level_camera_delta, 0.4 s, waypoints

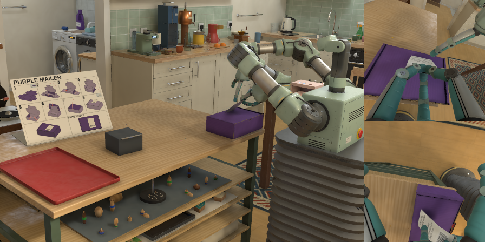R 339 557 2243, 9 99 14, 47 8 -88, 142, tips 0 -108 127, 93 53 131, -95 55 129. L 314 547 2086, -59 53 61, 22 -62 75, 0, tips 0 8 144, 6 1 145, -3 -4 145. Base. Camera 1587, 1 30 95, 100 -3 0

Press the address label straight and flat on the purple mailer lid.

R492513487500500500500t500499499i503501497m499500499 L508517492500500500521t500483489i473511479m522516480
